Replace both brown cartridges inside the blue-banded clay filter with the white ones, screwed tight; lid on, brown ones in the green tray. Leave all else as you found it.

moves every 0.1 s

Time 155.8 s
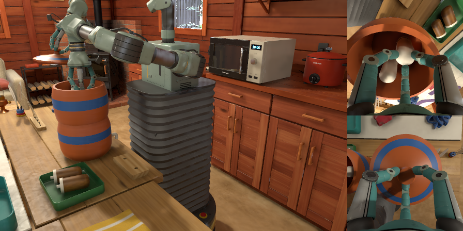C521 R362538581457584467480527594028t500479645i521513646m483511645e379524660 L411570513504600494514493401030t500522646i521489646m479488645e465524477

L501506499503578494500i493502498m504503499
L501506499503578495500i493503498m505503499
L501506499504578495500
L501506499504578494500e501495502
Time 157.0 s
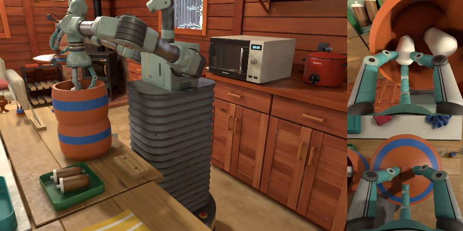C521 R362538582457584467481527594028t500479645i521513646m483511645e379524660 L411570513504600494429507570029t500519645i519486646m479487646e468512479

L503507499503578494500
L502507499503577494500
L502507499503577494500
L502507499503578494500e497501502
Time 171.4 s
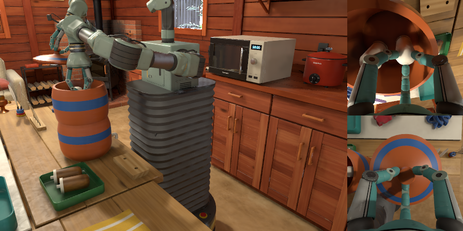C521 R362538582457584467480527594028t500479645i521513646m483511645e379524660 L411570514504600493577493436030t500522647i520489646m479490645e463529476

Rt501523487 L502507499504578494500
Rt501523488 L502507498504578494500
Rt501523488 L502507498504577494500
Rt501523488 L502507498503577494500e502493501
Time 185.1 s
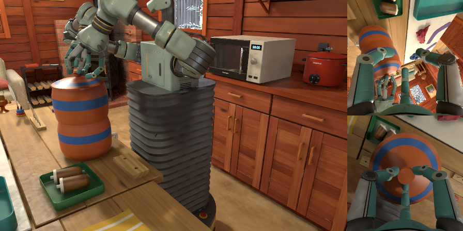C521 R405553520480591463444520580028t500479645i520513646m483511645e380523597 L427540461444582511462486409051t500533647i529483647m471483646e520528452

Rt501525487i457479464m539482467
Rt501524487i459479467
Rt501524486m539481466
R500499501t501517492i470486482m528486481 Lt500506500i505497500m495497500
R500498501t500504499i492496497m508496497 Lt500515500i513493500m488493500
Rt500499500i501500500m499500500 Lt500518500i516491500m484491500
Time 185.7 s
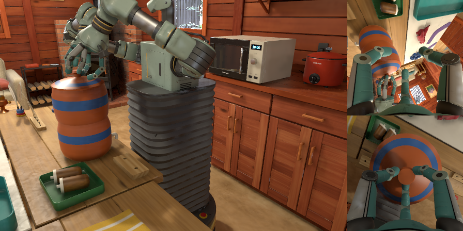C521 R405553520480591463444520580030t500478646i521514646m482512646e380523597 L427540461444582511462486409069t500544647i537479647m464479647e520528452

R500497502t500498500i501501500m498501500
R500494502t500497500i502501500m498502500
R501485504t500495500i504502500m495503500
R499475506t500486500i512506500m486508499
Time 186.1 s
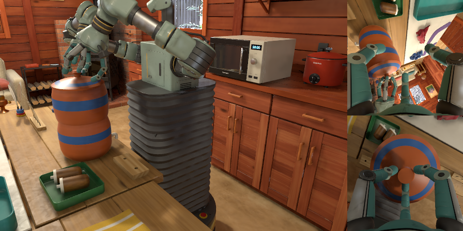C521 R405551521480591464444520580037t500474646i524515646m478514647e380522597 L427540461444582511462486409089t500552647i545474647m455474647e520528452

R488466509500503500500t500479501i519510501m477513499
R473463511500506500500t500477501i519510501m475513499
R452469511500510500500i513507500m486507500
R436476511500513500500m495502500 L500499502
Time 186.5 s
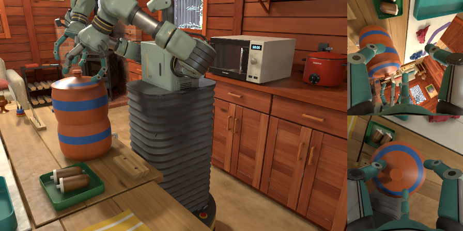C521 R396540523478591465449520584089t500448647i544526647m453527646e382515601 L427540461444582511462486409089t500553647i545473647m454474646e520528452

R428483510500515500500m501500501
R429486510499514500500e497497513
R437488509499513501500e497501508
R449490508499510501500e498500504
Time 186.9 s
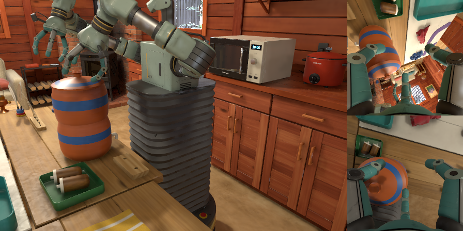C521 R374536526473591468463520590090t500447647i546527647m454527647e381513607 L427540461444582511462486409089t500553647i545473647m454474646e520528452

R468493506
R484496504
hold
hold
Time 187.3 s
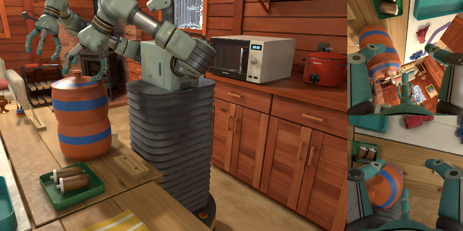C521 R368535527472591469466520592090t500447647i546527647m454527647e381513608 L427540461444582511462486409089t500553647i545473647m454474646e520528452

R500499501500501500500
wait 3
R501498502
hold
R502498502 L501498501
R502498501
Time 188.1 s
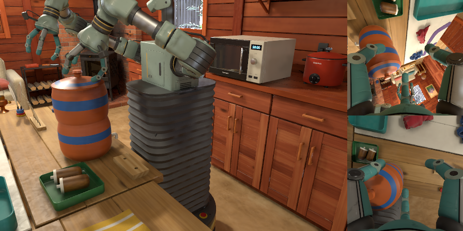C521 R368535527472591470467520592090t500447647i546527647m454527647e381512608 L427540461444582511462486409089t500553647i545473647m454474646e520528452

hold
hold
hold
hold
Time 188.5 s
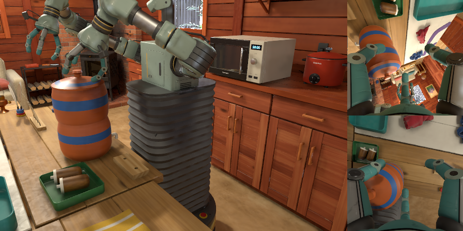C521 R368535526472591470467520592090t500447647i546527647m454527647e381512607 L427540461444582511462486409089t500553647i545473647m454474646e520528452

hold
hold
hold
hold
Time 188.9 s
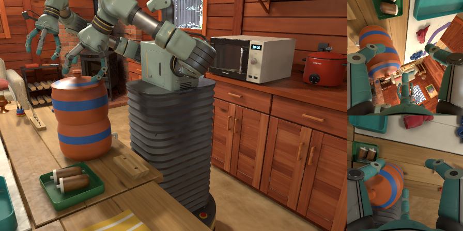C521 R368535526472591470467520592090t500447647i546527647m454527647e381512607 L427540461444582511462486409089t500553647i545473647m454474646e520528452

hold
hold
hold
hold
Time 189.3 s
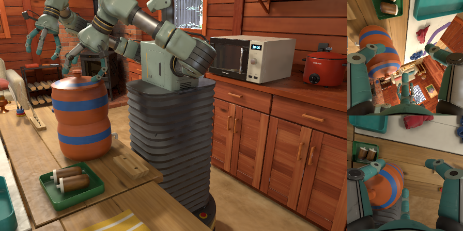C521 R368535526472591470467520592090t500447647i546527647m454527647e381512607 L427540461444582511462486409089t500553647i545473647m454474646e520528452

done
